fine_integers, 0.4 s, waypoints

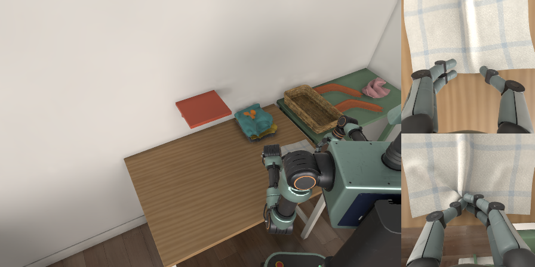R 551 -57 23, -15 39 -91, 87 49 7, 0, tips 0 -10 147, 12 0 146, -12 3 148. L 427 177 43, 23 -31 -92, -93 -35 -12, 42, tips 0 30 145, 12 -29 147, -12 -29 147. Base. Camera -474 502 1297, 68 6 -74, 5 -100 -3
55137,-5730,2263,-13828,-24114,-3821,0,0,-1009,14668,1152,41,14575,-1151,264,14750,42728,17729,4339,24157,-17183,5695,4200,0,3017,14544,1152,-2912,14687,-1152,-2873,14653,0,0,0

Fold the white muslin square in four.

55320,-3336,2240,-13263,-24314,-3740,0,0,-95,14256,1151,-209,14460,-1151,-463,14433,41943,19570,4383,24623,-16629,5744,4205,0,3028,14541,1151,-2924,14680,-1151,-2848,14659,1,-2,-429
